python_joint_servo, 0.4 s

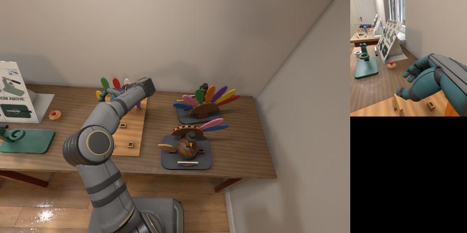R joints 141 -54 125 83 102 93 -64, 517 210 184, -44 56 -70, 71 70 10, 23, tips 12 21 105, 18 57 105, 3 57 105. Torso joints 575. Base. Camera 108 -62 770, 53 -5 -85, 1 -100 6
arm.servo_j([2.462, -0.941, 2.181, 1.446, 1.774, 1.627, -1.120])
arm.gripper.move(0.023)
arm.move_thumb(0.012, 0.021, 0.105)
arm.move_index(0.018, 0.057, 0.105)
arm.move_middle(0.003, 0.057, 0.105)
torso.move(0.575)
base.move(0.000, 0.000, 0.000)

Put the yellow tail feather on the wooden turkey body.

arm.servo_j([2.380, -0.937, 2.144, 1.538, 1.953, 1.409, -0.935])
arm.move_thumb(0.012, 0.022, 0.105)
